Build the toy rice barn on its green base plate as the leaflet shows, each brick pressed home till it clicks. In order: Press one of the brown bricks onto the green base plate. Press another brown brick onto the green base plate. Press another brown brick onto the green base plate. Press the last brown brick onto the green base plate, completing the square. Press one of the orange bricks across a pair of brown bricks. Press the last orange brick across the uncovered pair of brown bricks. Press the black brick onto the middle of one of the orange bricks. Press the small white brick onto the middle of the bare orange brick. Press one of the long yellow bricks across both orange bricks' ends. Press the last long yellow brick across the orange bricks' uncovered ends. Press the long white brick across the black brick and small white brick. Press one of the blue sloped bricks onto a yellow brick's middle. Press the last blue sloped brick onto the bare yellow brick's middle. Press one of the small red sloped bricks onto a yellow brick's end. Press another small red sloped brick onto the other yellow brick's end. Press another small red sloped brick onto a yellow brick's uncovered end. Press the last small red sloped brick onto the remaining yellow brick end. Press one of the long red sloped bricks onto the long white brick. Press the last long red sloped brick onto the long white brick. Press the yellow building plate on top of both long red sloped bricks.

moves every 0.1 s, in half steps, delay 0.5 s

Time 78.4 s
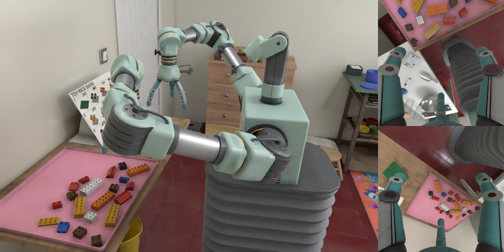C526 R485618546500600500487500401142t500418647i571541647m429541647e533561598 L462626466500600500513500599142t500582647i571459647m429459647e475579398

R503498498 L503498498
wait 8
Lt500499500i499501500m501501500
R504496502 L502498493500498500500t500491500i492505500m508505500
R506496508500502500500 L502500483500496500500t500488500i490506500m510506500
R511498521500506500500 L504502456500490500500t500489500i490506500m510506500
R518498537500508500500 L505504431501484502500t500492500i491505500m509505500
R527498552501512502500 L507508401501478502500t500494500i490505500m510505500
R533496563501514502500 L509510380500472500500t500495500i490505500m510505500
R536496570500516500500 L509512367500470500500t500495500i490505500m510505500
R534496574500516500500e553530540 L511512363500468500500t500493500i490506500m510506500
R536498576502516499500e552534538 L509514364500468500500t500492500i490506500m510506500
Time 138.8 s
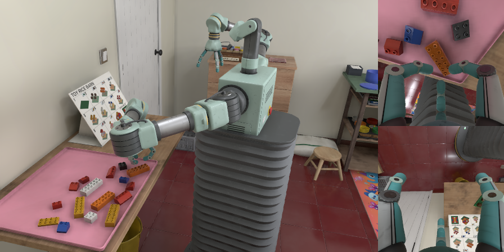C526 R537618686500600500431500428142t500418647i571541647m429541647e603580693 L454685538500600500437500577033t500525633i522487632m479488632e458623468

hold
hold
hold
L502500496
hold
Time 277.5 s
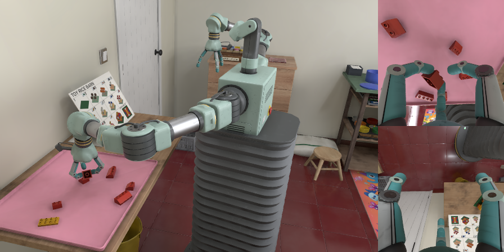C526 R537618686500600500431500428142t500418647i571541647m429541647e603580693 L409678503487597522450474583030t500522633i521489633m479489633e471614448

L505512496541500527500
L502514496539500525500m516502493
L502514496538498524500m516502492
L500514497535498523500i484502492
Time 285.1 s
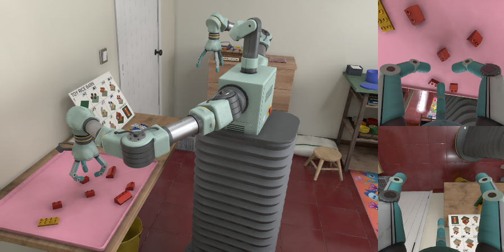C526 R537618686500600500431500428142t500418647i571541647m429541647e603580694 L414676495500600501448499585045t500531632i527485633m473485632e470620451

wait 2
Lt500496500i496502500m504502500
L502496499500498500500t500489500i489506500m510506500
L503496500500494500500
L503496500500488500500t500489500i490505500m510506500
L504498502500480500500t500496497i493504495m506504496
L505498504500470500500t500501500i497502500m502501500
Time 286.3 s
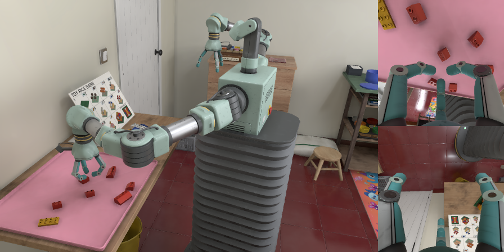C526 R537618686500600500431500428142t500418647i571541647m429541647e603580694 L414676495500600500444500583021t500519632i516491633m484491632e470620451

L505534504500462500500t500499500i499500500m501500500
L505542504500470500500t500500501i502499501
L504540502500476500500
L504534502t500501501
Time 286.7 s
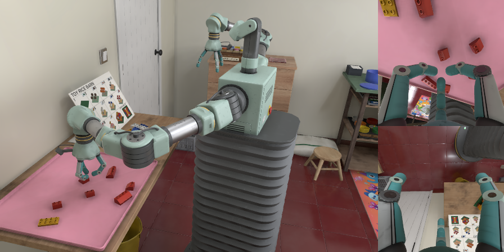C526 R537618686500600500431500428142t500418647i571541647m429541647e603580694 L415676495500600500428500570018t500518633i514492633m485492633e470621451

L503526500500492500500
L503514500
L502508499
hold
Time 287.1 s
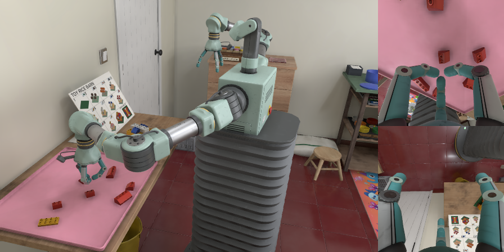C526 R537618686500600500431500428142t500418647i571541647m429541647e603580694 L415683496500600500415500553013t500516632i512493631m488493632e470624451

hold
hold
L503496500
hold
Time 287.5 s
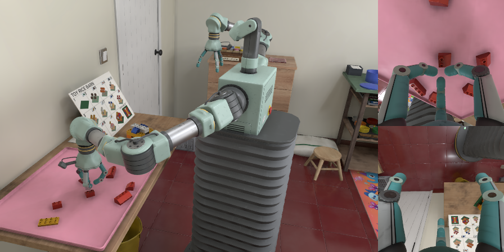C526 R537618686500600500431500428142t500418647i571541647m429541647e603580694 L415687496500600500413500549016t500516633i514492632m487492632e470627452

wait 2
L502500499
L502510499500498500500
L501522502
L501532502
L501534502
L502526499
L503516500t500495500i496502500m504503500
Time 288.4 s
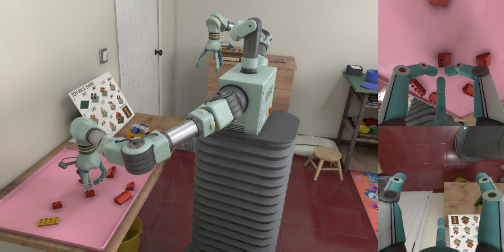C526 R537618686500600500431500428142t500418647i571541647m429541647e603580694 L415687496500600500413500549016t500516633i514492632m487492632e470627452

hold
L503502500t500495500i496502500m504503500
Lt500495500i496502500m505502500
Lt500495500i496502500m505502500
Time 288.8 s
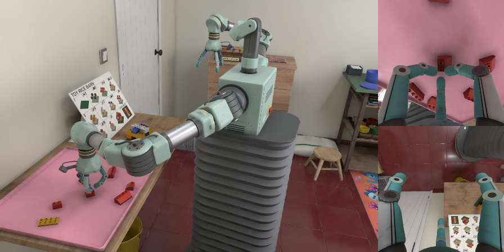C526 R537618686500600500431500428142t500418647i571541647m429541647e603580694 L415692497500600500412500548016t500516633i514492632m487492632e470629453

Lt500501500i501500500m505502500
Lt500499498i498502498m502501498
Lt500497497i495503496m504503496
hold
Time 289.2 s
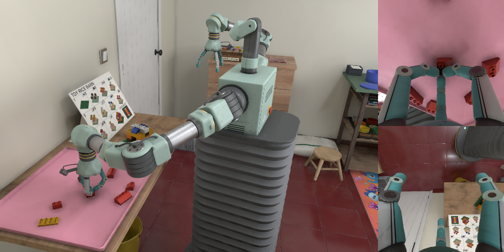C526 R537618686500600500431500428142t500418647i571541647m429541647e603580694 L415695497500600500412500548007t500512633i511494632m490495633e470630453

hold
L502498499
L503490500
L503478508500502500500
L509460525500506500500
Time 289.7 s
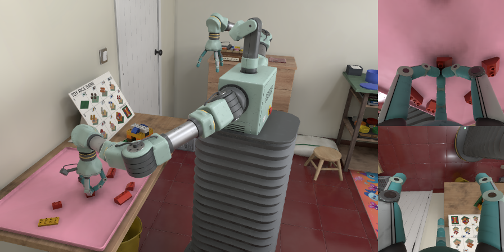C526 R537618686500600500431500428142t500418647i571541647m429541647e603580694 L415695497500600500412500548004t500510632i510494632m493496632e470630453

L517444545501512502500t500496497i495504496m505503496
L526430573500520500500
L532422591500526500500t500495497i493504495m506503495
L536420606500530500500t500494496i492505494m507504494
L538422612500530500500
L538430612500532500500
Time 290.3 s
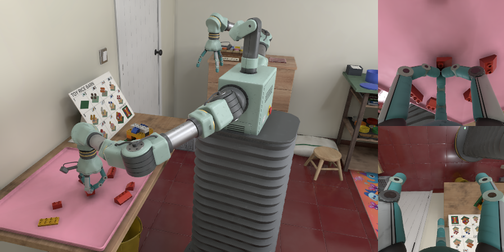C526 R536618686500600500431500428142t500418647i571541647m429541647e603580694 L415692498500600500413500549004t500510633i510494632m493496632e470629453

L538440612500532500500
L540460611502532499500
L540476611502530499500
L541490612502530499500
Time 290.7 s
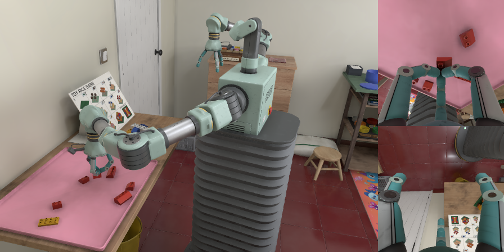C526 R537618686500600500431500428142t500418647i571541647m429541647e603580694 L420680512500600500420500560004t500510633i510494632m493496632e465625458

L540494611500530500500
L540496611500532500500
L540498611500532500500
L538498612500532500500
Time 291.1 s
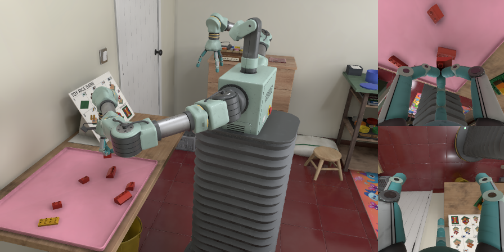C526 R537618686500600500431500428142t500418647i571541647m429541647e603580694 L427670531500600500433500574004t500510632i510494632m493496632e458621469

L538498612500532500500
L538498612502532499500
L540498611503530500500
L538498609503530500500
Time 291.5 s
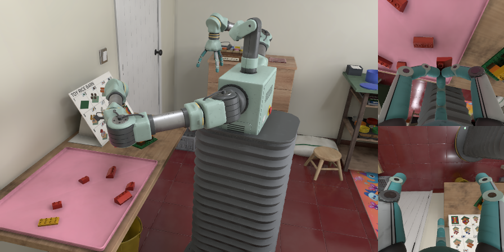C526 R537618687500600500431500428142t500418647i571541647m429541647e603580694 L434669550500600500447500585004t500510632i510494632m493496632e452621483

L540498608501530502500
L538496609500532500500
L538496609500532500500
L539496606502530499500
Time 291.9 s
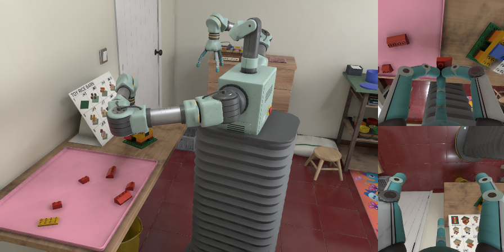C526 R537618687500600500431500428142t500418647i571541647m429541647e603580694 L441669570500600499465501594004t500510632i510494632m493496632e448620501

L536500599503528500500
L531504582503524500500
L522510561501518502500
L514514537500512500500
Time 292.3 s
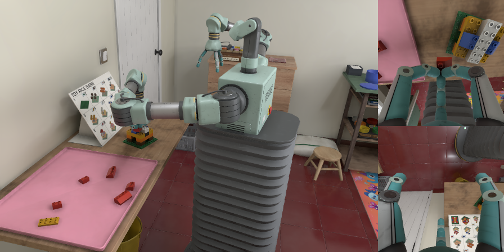C526 R537618687500600500431500428142t500418647i571541647m429541647e603580694 L447669589500600500482500598004t500510632i510494632m493496632e448619519

L507516520
L505512506
L503508500m507503495
hold
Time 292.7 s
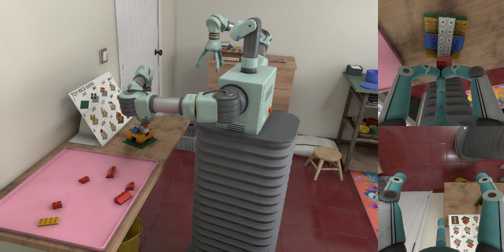C526 R537618687500600500431500428142t500418647i571541647m429541647e603580694 L454669607500600500499500600004t500510632i510494632m493496632e451617536

hold
hold
hold
hold
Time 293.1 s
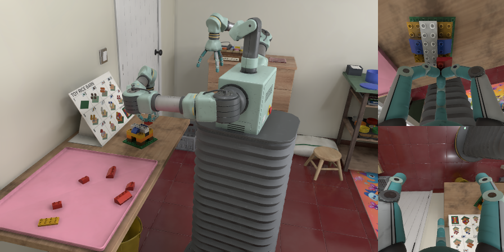C526 R537618687500600500431500428142t500418647i571541647m429541647e603580694 L456672612501600499505501600004t500510632i510494632m493496632e453618542

L502498496
L502504496
L503512498
L503518498501502502500
L503522498
L500520497
L498518497
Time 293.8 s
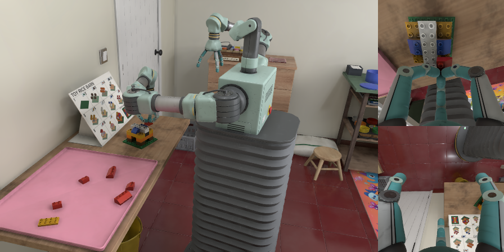C526 R537618687500600500431500428142t500418647i571541647m429541647e603580694 L456672612500600500505500600004t500510632i510494632m493496632e453619542

L496512495
L499508496
L500506497
L502506499
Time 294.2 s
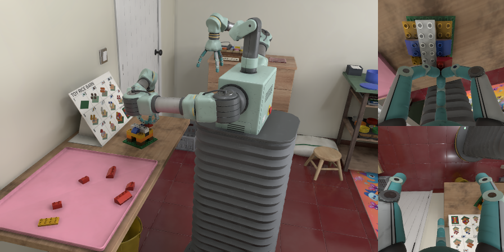C526 R537618687500600500431500428142t500418647i571541647m429541647e603580694 L456675612500600500505500600004t500510632i510494632m493496632e453620542

hold
hold
hold
hold
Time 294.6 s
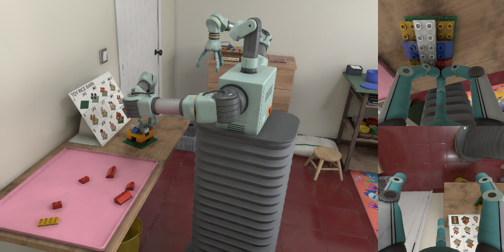C526 R537618687500600500431500428142t500418647i571541647m429541647e603580694 L455678612500600500505500600004t500510632i510494632m493496632e454622541

hold
L502502496t500496497i494504496m505503496
Lt500499499i498501499m502501499
Lt500501500i501500500m499500500
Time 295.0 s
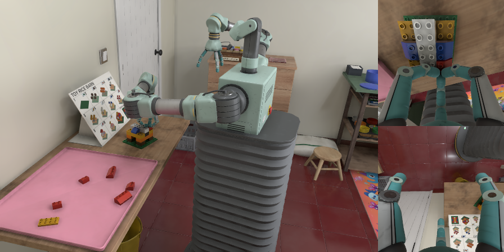C526 R537618687500600500431500428142t500418647i571541647m429541647e603580694 L455679612500600500505500600004t500510632i510494632m493496632e454623542

L502498499t500503500i502499500m498499500
L502492499t500504500i503498500m497498500
L502486499t500497499i496503498m504502498
L500484503t500495498i495503497m506503497
L499488508t500494498i494504497m507504497
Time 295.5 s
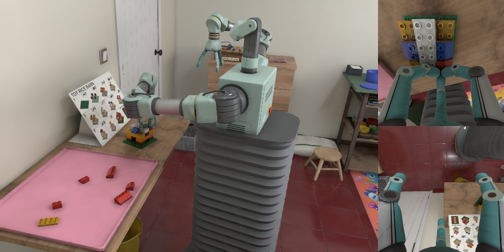C526 R537618687500600500431500428142t500418647i571541647m429541647e603580694 L455679612500600500505500600004t500510632i510494632m493496632e454623541

L497494515t500497502i498501502m503501502
L497500515t500497502i498501502m502501502
L496504511t500496501i497501501
L498508504t500497499i496502499m502501499
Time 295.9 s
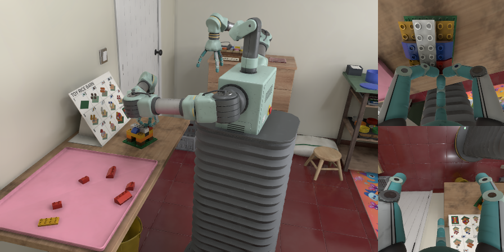C526 R537618687500600500431500428142t500418647i571541647m429541647e603580694 L455678612500600500505500600005t500511632i510494631m492496631e454622542

L502514499t500496497i496502497m505503496
L503520498
L503526498m505503497
L503532498
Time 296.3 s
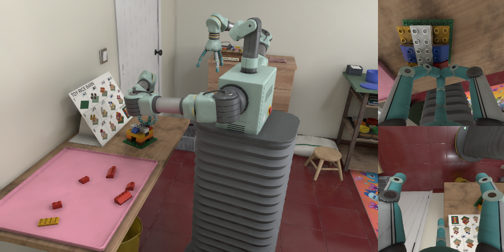C526 R537618687500600500431500428142t500418647i571541647m429541647e603580694 L455678615500600500505500600000t500508634i508496633m494496634e454621544

L502532496
L502536496t500497498
hold
Lt500498498m504501498
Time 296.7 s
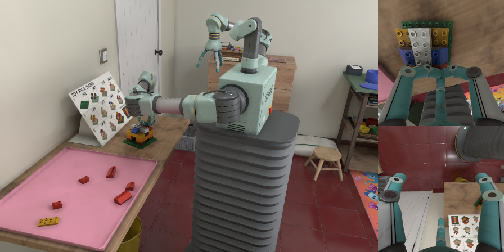C526 R537618686500600500431500428142t500418647i571541647m429541647e603580694 L454679616499600500505500600000t500507633i507496631m494496633e455622545

L504532495
hold
Lm504500499
L504528495t500498499
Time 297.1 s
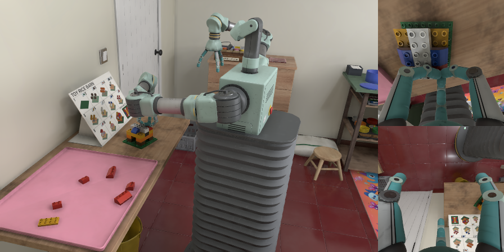C526 R537618686500600500431500428142t500418647i571541647m429541647e603580694 L454680616498600501505499600000t500507633i507496628m494498632e455623545

L505514496m504499499
L505500496
L505490496t500501500i500501504m501497500
L505482494t500505500i503499504m497495500
L505478486500502497500t500510500i507497503m492493500
L503476475500504500500t500508500i507496501m492494500
L502474443500514500500
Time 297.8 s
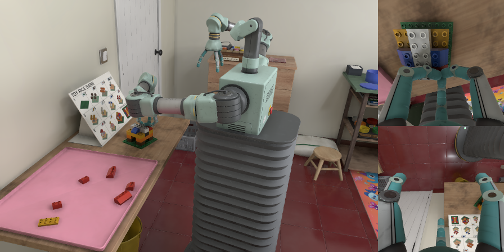C526 R537618686500600500431500428142t500418647i571541647m429541647e603580694 L454680616499600501505499600000t500508632i506496628m493498632e455623545

L499476410500524500500t500501500m497499500e475494421
L498482373500536500500
L499490347500542500500m500501500
L500494329500546500500t500499500
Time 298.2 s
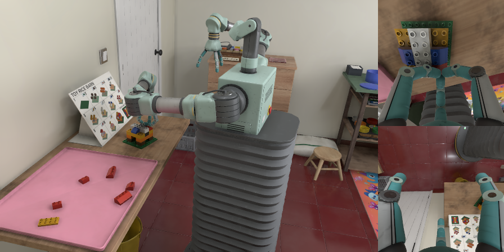C526 R536618687500600500431500428142t500418647i571541647m429541647e603580694 L454678615500600500506500600006t500513632i508495632m491493632e455621545

L500496323499548498500
L500496323499548498500m501501500
L500498323499548498500t500499500
L500498323499548498500e535484329
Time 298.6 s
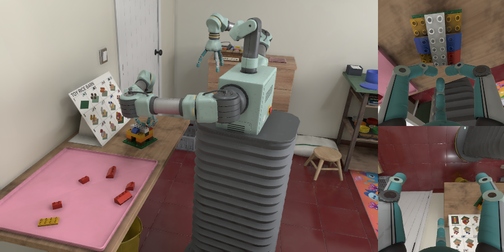C526 R537618687500600500431500428142t500418647i571541647m429541647e603580693 L454675603500600500517500598018t500518633i513492632m485490632e450620532

L500500323499550498500e551486330
L500508323499550498500
L499520324500548500500
L500534329500548500500
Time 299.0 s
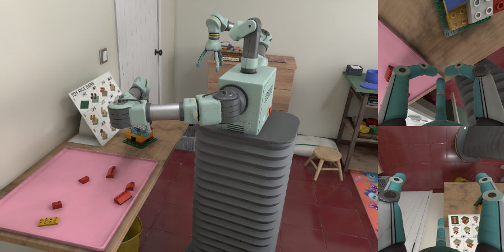C526 R537618686500600500431500428142t500418647i571541647m429541647e603580693 L453674574500600500544500590017t500517633i514492632m485491632e448617504

L500544339500544500500
L501546363498538501500
L501544393498530501500
L502536430497520500500
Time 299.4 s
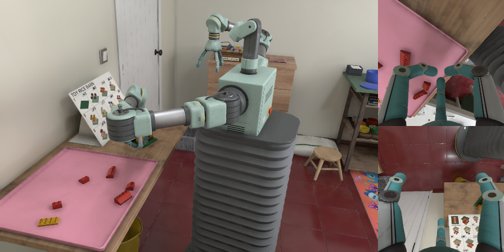C526 R537618687500600500431500428142t500418647i571541647m429541647e603581693 L452674544500600500568500573016t500516633i514492632m486492632e455614474

L501526462499512498500
L501516484
L501508494
hold
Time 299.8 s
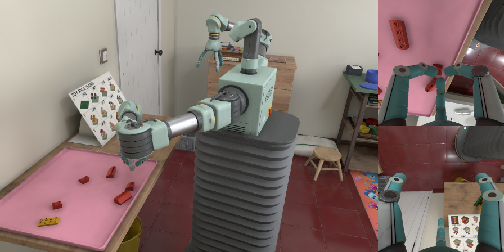C526 R537618686500600500431500428142t500418647i571541647m429541647e603581693 L451681516500600501585500553016t500516633i514492632m486492632e471614449

hold
L502498499
hold
hold
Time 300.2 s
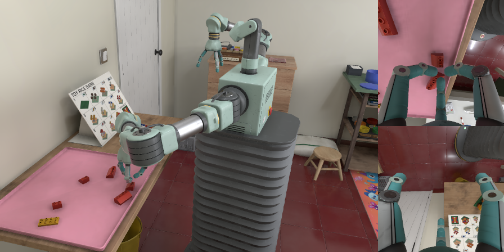C526 R537618686500600500431500428142t500418647i571541647m429541647e603580693 L451687507501600500589499545016t500516633i514492632m486492632e477615443

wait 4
L502504499
L500516500501498502500
L500526500
L500532500
L502530499500498500500
L502522499
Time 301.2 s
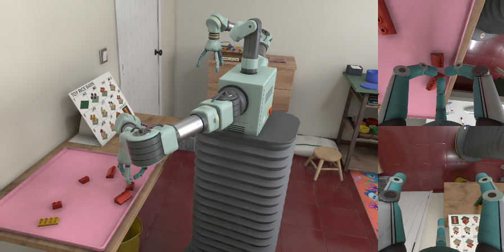C526 R537618686500600500431500428142t500418647i571541647m429541647e603580693 L451687507501600500589499545016t500516633i514492632m486492632e477615443

L502514499t500495500i496502500m504503500
hold
Li496502500
Lt500496500i496503500m504502500
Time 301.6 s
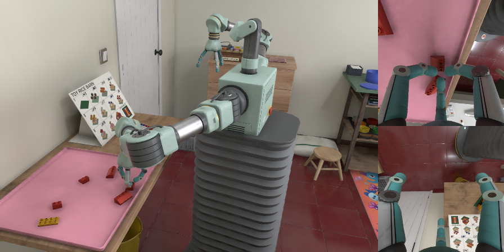C526 R537618686500600500431500428142t500418647i571541647m429541647e603580693 L451692507500600500589500546016t500516633i514492632m486492632e476617443

Lt500496500i496503500m504502500
Lt500495500m504502500
Lt500499499i499501499m502501499
Lt500497497i496503496m504503496
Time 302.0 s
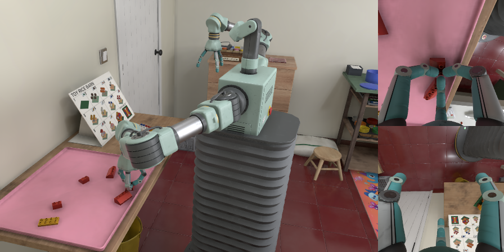C526 R537618686500600500431500428142t500418647i571541647m429541647e603580693 L451695507500600500589500546009t500512633i511493632m489494632e476618444

hold
hold
Lm504502497
hold
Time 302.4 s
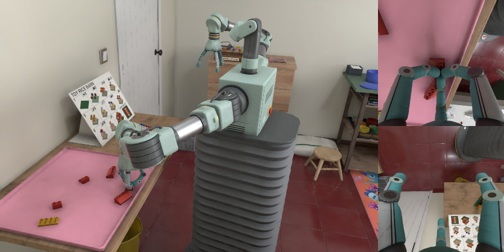C526 R537618686500600500431500428142t500418647i571541647m429541647e603580693 L451694507500600500589500546004t500509634i509494633m491495634e476618444

hold
L503494500
L502486503
L502472516500496500500
L500454536500488500500i495503496m505503496
L498438562500480500500
L497426588500472500500
L497422608500466500500t500496497
L497420618500462500500
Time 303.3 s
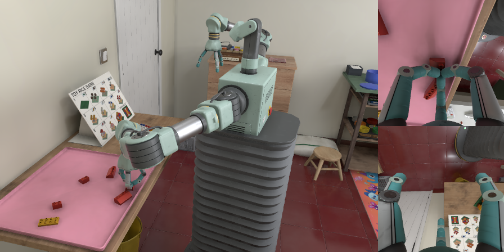C526 R537618686500600500431500428142t500418647i571541647m429541647e603580693 L451694507500600500589500546004t500510632i509495632m491495632e476618444

L497426621500462500500
L499434620500462500500
L499448620500462500500
L497466621500460500500
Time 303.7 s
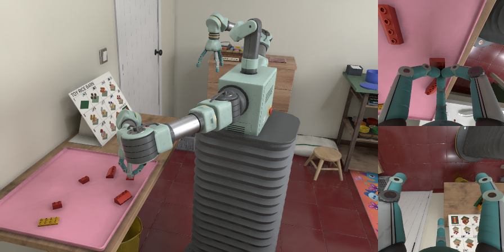C526 R537618686500600500431500428142t500418647i571541647m429541647e603580693 L451685516500600500584500555004t500510632i509495632m491495632e470616449

L497482621500460500500
L495492622501460502500
L497496621501462502500
L497498621501462502500
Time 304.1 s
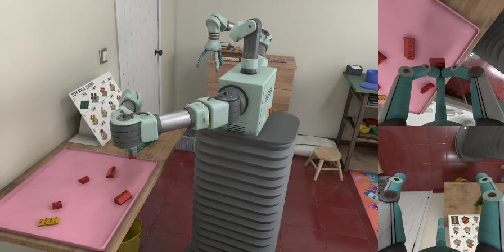C526 R536618687500600500431500428142t500418647i571541647m429541647e603580693 L450674534500600500571500570004t500510632i509495632m491495632e458613467

L497498621500462500500
L497498621500462500500
L497498618503462500500
L498498612503464500500
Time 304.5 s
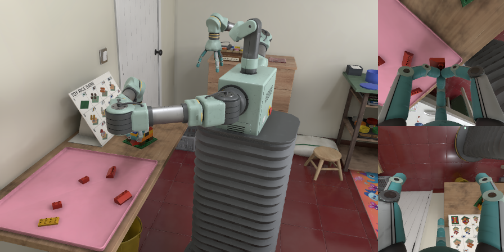C526 R537618687500600500431500428142t500418647i571541647m429541647e603581693 L450669558500600499551500586004t500509632i509495632m491495632e450613488

L498500600501466502500
L499506581501472502500
L499512558501480502500
L500518533501488502500
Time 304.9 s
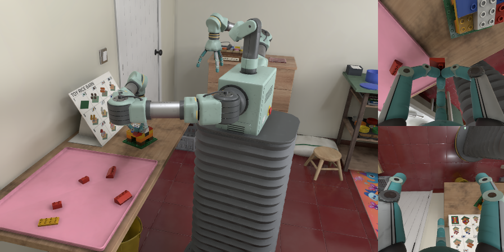C526 R537618687500600500431500428142t500418647i571541647m429541647e603581693 L449668579501600499530501595004t500509632i509495632m491495632e447614509

L499516516
L500510503
L502504499
hold
